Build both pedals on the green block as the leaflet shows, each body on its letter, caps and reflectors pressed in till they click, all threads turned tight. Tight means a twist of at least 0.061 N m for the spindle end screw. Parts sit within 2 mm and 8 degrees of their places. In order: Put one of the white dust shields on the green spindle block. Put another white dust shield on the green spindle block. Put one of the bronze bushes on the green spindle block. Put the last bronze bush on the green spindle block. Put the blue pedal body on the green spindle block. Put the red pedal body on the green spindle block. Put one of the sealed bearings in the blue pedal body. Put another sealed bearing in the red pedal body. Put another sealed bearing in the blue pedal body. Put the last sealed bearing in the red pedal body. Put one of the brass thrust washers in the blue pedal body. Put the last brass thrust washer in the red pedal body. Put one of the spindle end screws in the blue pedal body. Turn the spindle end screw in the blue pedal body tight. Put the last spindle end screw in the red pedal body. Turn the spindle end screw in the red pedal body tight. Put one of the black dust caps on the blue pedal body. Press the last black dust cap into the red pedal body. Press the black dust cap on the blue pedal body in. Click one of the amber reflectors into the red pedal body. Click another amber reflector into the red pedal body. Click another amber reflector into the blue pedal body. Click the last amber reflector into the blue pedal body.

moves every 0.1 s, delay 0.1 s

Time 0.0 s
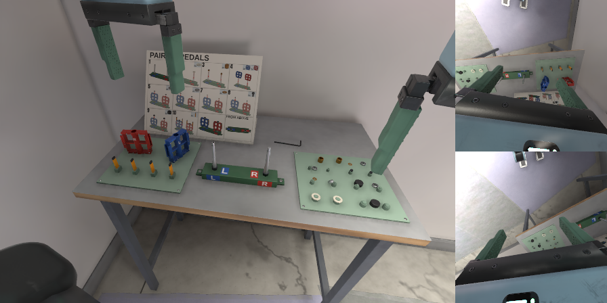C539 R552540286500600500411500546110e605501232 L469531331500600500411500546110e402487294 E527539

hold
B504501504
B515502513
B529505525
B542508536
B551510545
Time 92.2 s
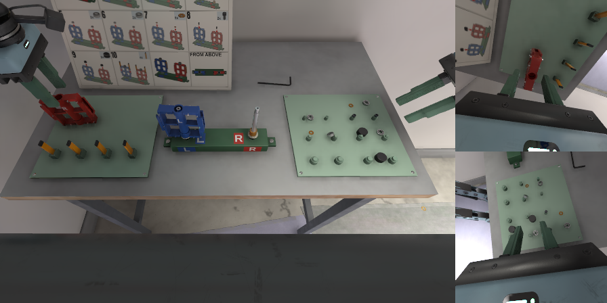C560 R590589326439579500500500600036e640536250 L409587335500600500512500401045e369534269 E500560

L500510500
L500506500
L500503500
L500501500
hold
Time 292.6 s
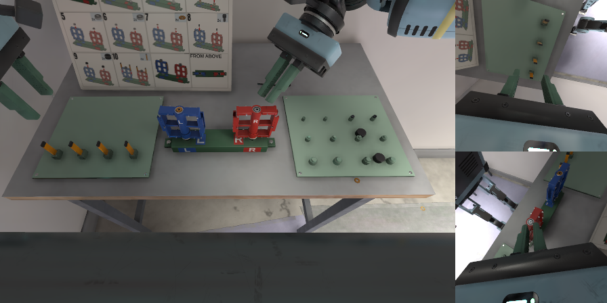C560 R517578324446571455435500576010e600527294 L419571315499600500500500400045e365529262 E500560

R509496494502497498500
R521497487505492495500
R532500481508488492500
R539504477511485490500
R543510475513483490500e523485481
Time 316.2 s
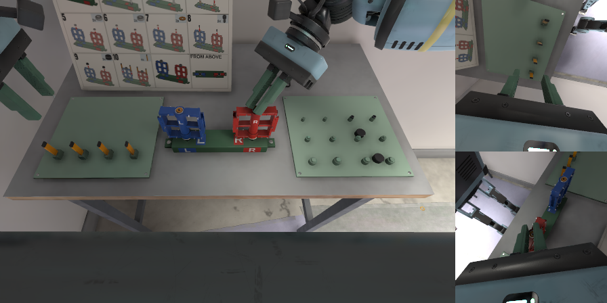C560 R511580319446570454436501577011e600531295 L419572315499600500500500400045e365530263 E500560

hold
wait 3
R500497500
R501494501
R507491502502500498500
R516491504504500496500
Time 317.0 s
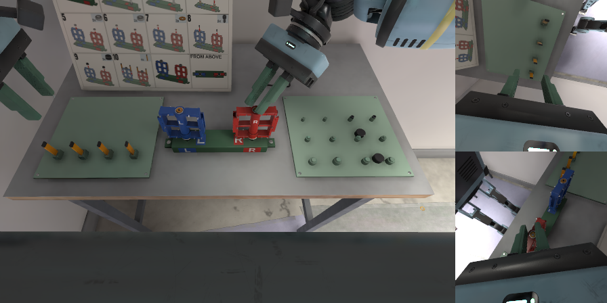C560 R511579319446570454436501577017e600530295 L419572315499600500500500400045e365530262 E500560

R529495507506500493500
R540502511508500490500
R546509513510500488500e517487487
R548515513510499487500e516488487
R548520513511499487500
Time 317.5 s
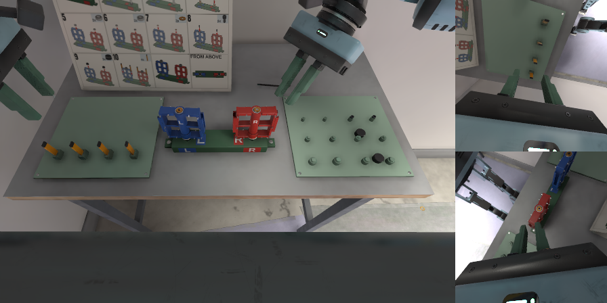C560 R528578324457583464436500577017e607524290 L419572315499600500500500400045e365530263 E500560

R547525513511500487500
R546526514511500487500
R546526514511500487500e513498489
R546526513511500487500
R546525513511500487500
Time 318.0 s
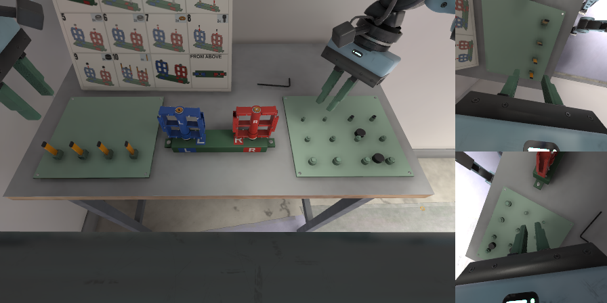C560 R554591331479596482436500576017e615523283 L419572315499600500500500400045e365530262 E500560

R543525512510500488500
R538523511509500490500
R527519508506500492500
R516514505504500495500
R507509502
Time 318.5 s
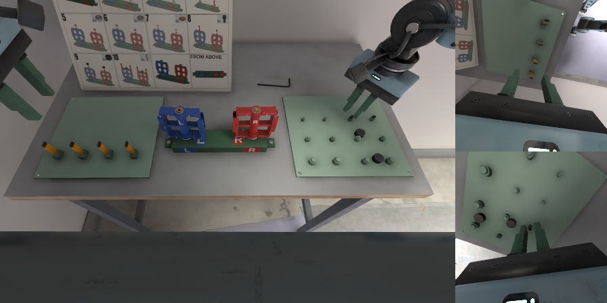C560 R575604337498600498435500576017e621526279 L419572315499600500500500400045e365530263 E500560

R502506500
R500503500
hold
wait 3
R500501500
R500503500e498497500
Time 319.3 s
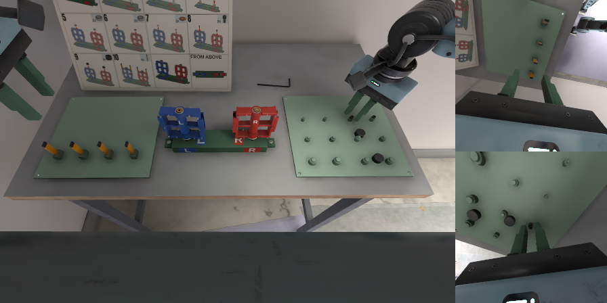C560 R577607338500600500435500576017e621527279 L419572315499600500500500400045e365530263 E500560

R500504500500501500500
R500503499
R500502500
R500502500
hold
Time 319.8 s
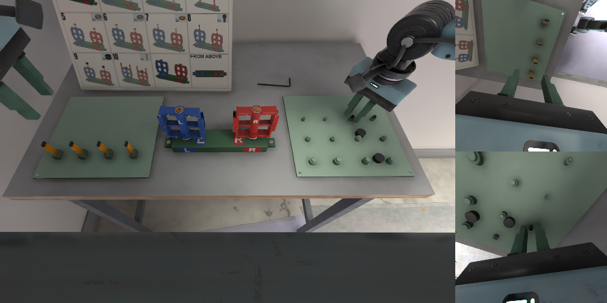C560 R577608337500600500436500577017e621526279 L419571315499600500500500400045e365530262 E500560

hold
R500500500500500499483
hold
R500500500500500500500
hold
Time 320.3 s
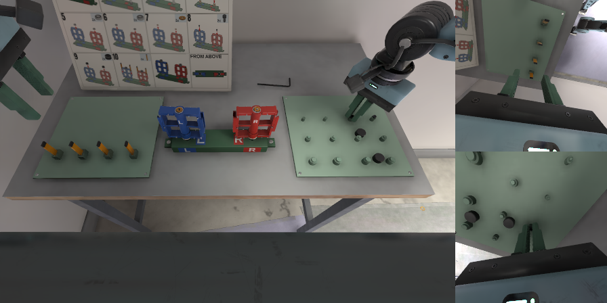C560 R577608337501600500436500577007e620526279 L419571315499600500500500400045e365530262 E500560

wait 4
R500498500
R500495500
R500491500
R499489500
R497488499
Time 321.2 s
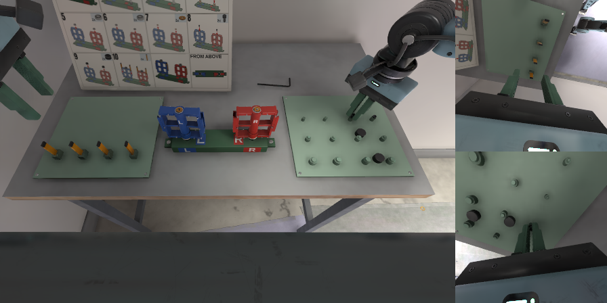C560 R577606337500600500436500577007e621525279 L419571315499600500500500400045e365530262 E500560

R493488499
R483486498
R472484496
R464481494
R459479494e481484512
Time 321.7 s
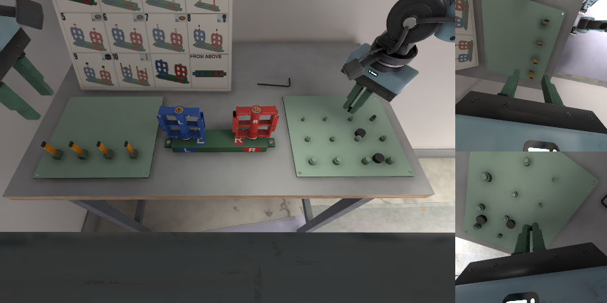C560 R570599336500600500436500577007e618522280 L419571315499600500500500400045e365530262 E500560

R457478494
R456478494
R456478493
R456478493
R456479494e472485511
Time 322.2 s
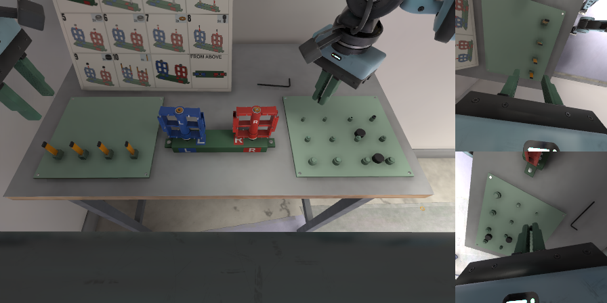C560 R547587333501600500436500577007e607515287 L419572315499600500500500400045e365530263 E500560

R456481494e469486511
R455485494e467488511
R454489493
R452491493
R452494493
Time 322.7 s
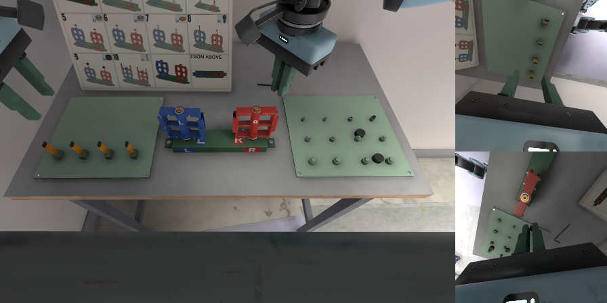C560 R522578330501600500436500577007e589508294 L419572315499600500500500400045e365530263 E500560

R452495493
R452495493e458497506
R452494493e457496503
R452494493e457498501
R456496494
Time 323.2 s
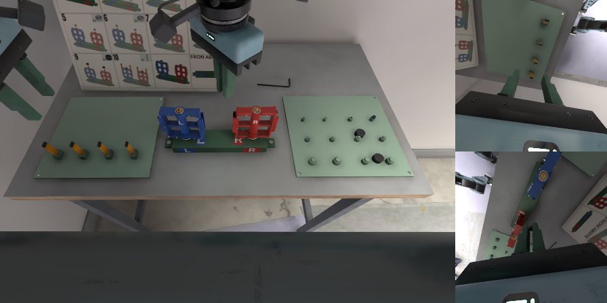C560 R496575326501600500436500577007e567507298 L419572315499600500500500400045e365530263 E500560

R462498494
R473501495
R484504497
R493505499
R498504499
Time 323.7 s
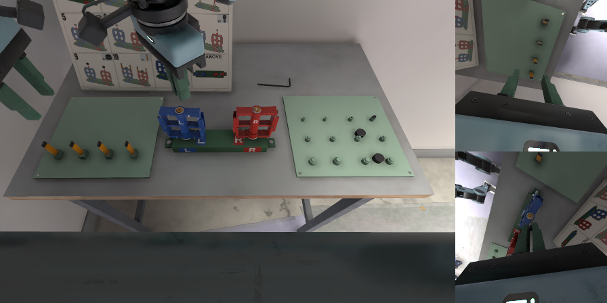C560 R478574323501600500436500577007e551508297 L419572315499600500500500400045e365530263 E500560

hold
R500501500
R500501500
hold
hold
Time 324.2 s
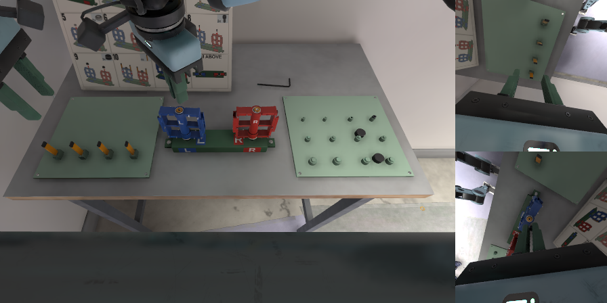C560 R478575323500600501436500577007e550509297 L419572315499600500500500400045e365530263 E500560

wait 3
R499501499
R498502498
R498503498
R498504498
R498504497
R498504497
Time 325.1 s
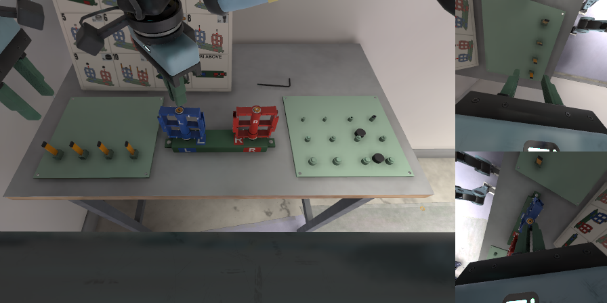C560 R477577322500600501436500577007e549509298 L419572315499600500500500400045e365530263 E500560

R498504498
R498504498
R499503499
R499503500
R500503500
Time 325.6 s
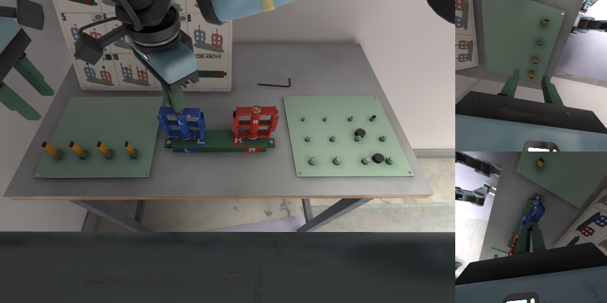C560 R476579320500600500436500577007e549510298 L419572315499600500500500400045e365530263 E500560

R500503500
R500500500
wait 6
R501500500
hold
R501501500
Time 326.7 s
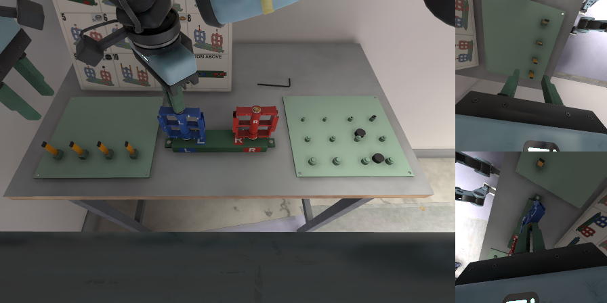C560 R476579320500600500436500577007e549510298 L419572315499600500500500400045e365530263 E500560

hold
R500501500
R499501500
hold
hold
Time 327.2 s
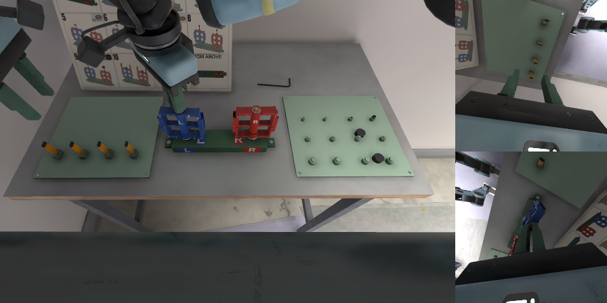C560 R476580320500600501436500577007e549510298 L419572315499600500500500400045e365530263 E500560

R500501499
R501501499
R501501500
R501501501
hold
R500501501
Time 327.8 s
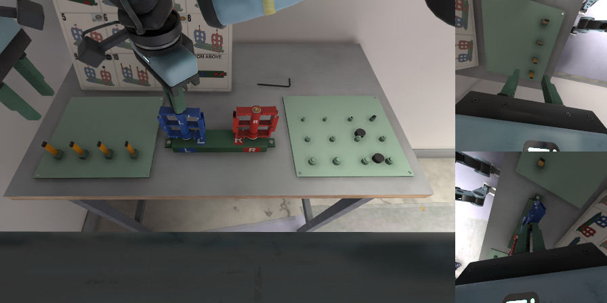C560 R476580320500600500436500577007e549511298 L419572315499600500500500400045e365530263 E500560

R499501501
hold
hold
R500500499
R501499499
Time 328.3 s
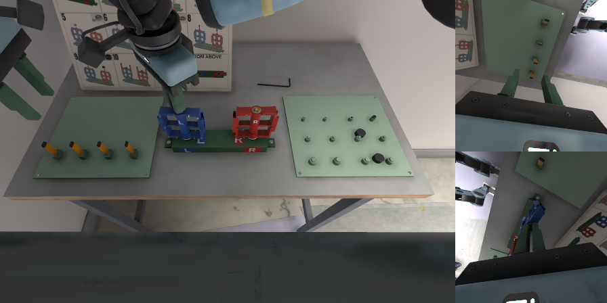C560 R476580321500600500436500577007e549511298 L419572315499600500500500400045e365530262 E500560

hold
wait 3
R500501500
R500502500
hold
R500502499
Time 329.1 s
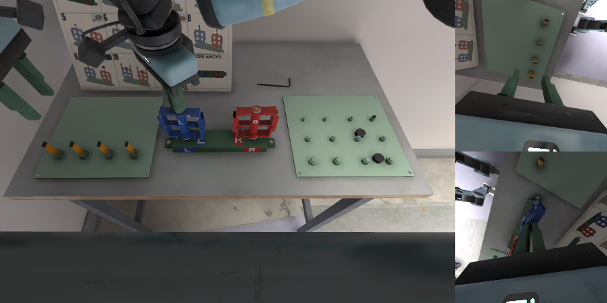C560 R476580321500600501436500577007e549511298 L419572315499600500500500400045e365530262 E500560

hold
R500501500
R501501499
hold
R501502499
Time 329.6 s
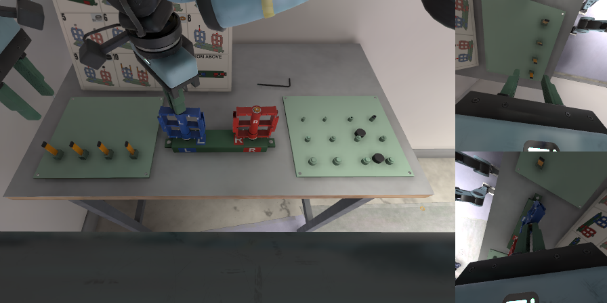C560 R476580321500600501436499577007e549511298 L419572315499600500500500400045e365530262 E500560

hold
hold
R500501500
hold
hold
hold
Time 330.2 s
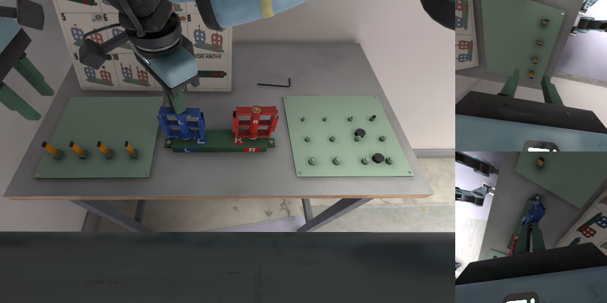C560 R476580321500600501436500577007e549511298 L419572315499600500500500400045e365530263 E500560

R500502500
hold
R500501500
hold
R501501501
R502501500
R501501499
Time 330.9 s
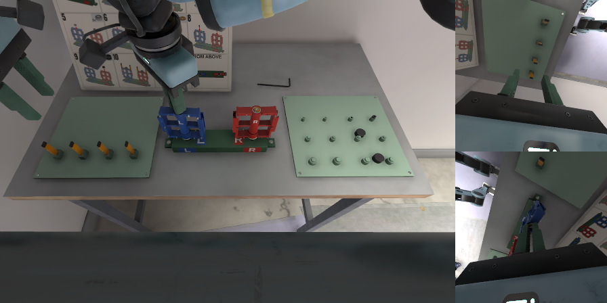C560 R476580321500600500436500577007e549511298 L419572315499600500500500400045e365530263 E500560

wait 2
R501501498
R500501498
R499501498
R499501499
R499501500
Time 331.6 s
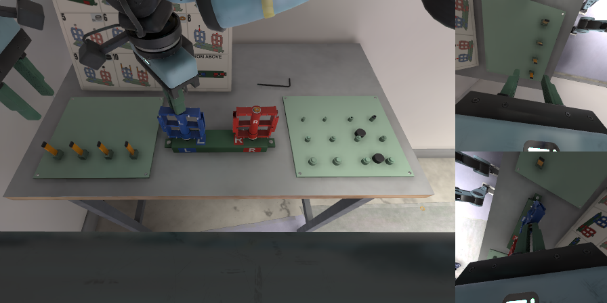C560 R476580320500600501436499577007e549511298 L419572315499600500500500400045e365530262 E500560

hold
hold
R499502501
R499501501
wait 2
R499501503
hold
R500501503
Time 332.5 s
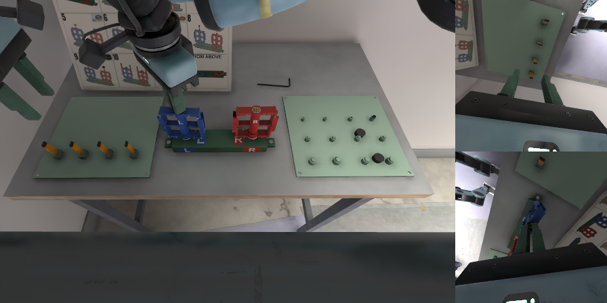C560 R476580321501600500436500577007e548511298 L419572315499600500500500400045e365530263 E500560

R501501503500500500500
R501501502
hold
R501500501500501500500
R501499501
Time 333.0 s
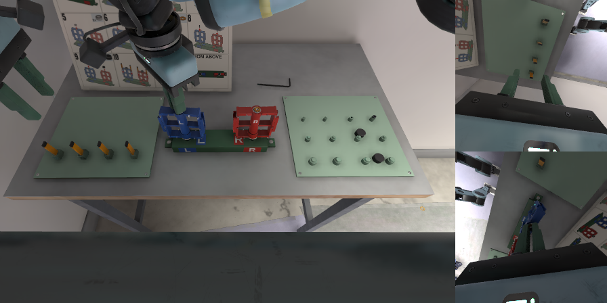C560 R476580321501600499436501577007e548512298 L419572315499600500500500400045e365530263 E500560

R501498500
hold
hold
R501499500
R501501500
hold
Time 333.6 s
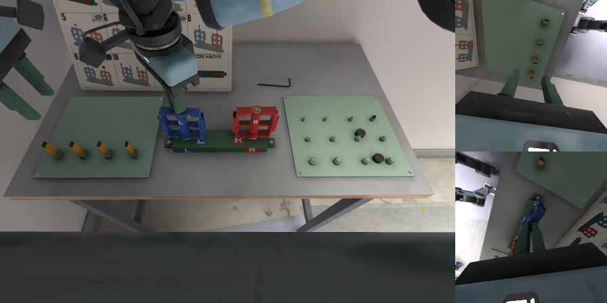C560 R476580321500600499437501577007e549511298 L419572315499600500500500400045e365530263 E500560

R501503500
hold
R500502500
hold
R501501501
R502501500
hold
R503501499
R504502499
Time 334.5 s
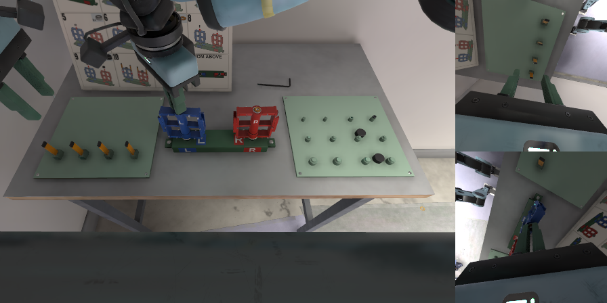C560 R476580321500600499437501577007e549511298 L419572315499600500500500400045e365530262 E500560

hold
R502502499
R501502500499500499500
hold
hold
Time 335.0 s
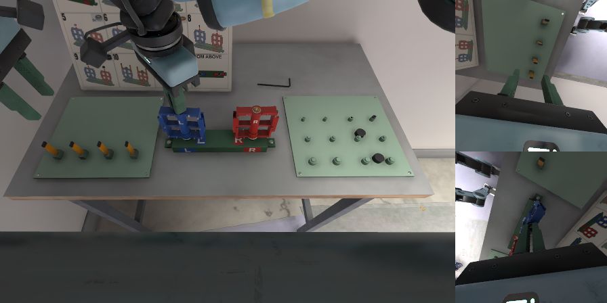C560 R476580321500600499436501577007e549512298 L419572315499600500500500400045e365530263 E500560

hold
R501501500
hold
hold
R502501499
R503499498
R503498497
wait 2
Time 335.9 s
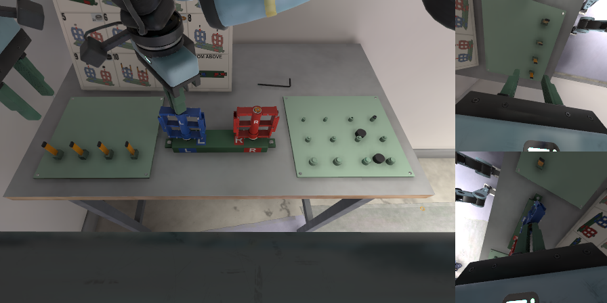C560 R476580320500600500436500577007e550511298 L419572315500600500500500400045e365530262 E500560

R502501497
hold
R502502497
R502503497
R501502498
R500501499
R500501500
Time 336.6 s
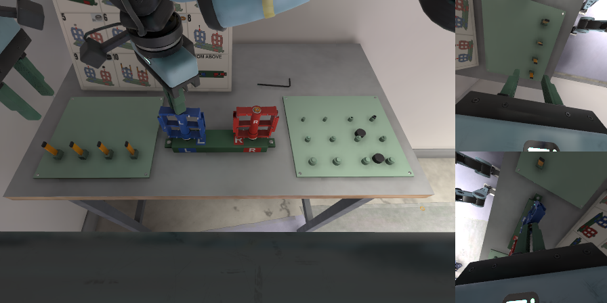C560 R476580320500600499437500577007e549512298 L419572315499600500500500400045e365530262 E500560

R499501501
R499502501
R499502501
R499501501
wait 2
R499501500
R498501500
R497501500
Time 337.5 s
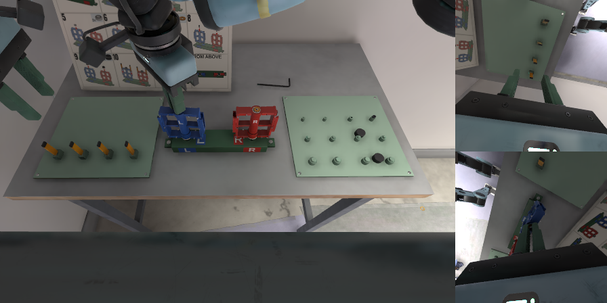C560 R476580321501600499437501577007e548512298 L419572315499600500500500400045e365530263 E500560

hold
R496501499
R497500499
R498499499
R499498499
hold
R499500499
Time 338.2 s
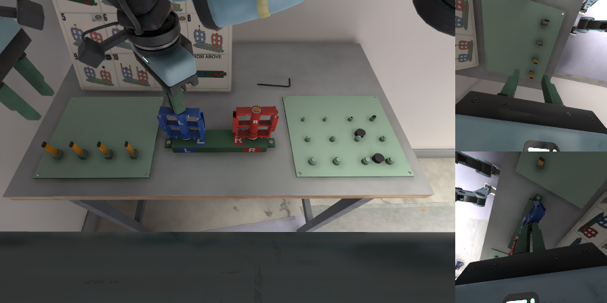C560 R476580320501600499437501577007e548512298 L419572315499600500500500400045e365530262 E500560

hold
R499501499
R499502499
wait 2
R500502499
hold
R500501500
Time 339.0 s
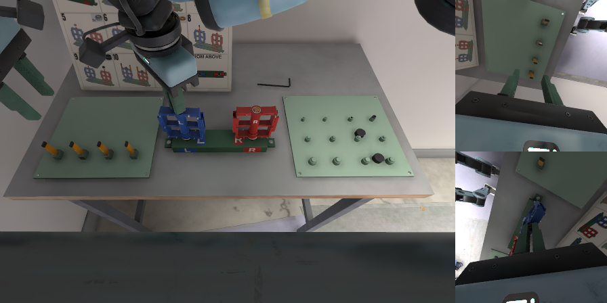C560 R476580320500600499437501577007e548512298 L419572315499600500500500400045e365530263 E500560

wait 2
R499501501
hold
R498502500
R498501501
R498501502
R498501503
hold
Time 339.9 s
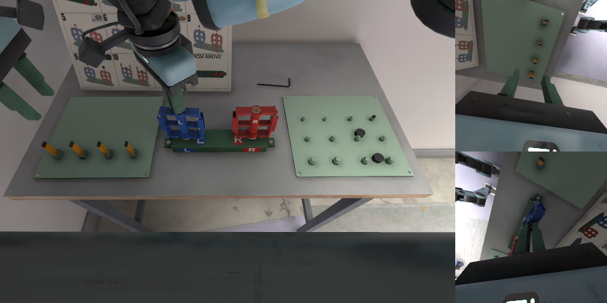C560 R476580321501600498437502577007e548512299 L419572315499600500500500400045e365530263 E500560

hold
R499501502
R500501501
R500501500
R501501499
hold
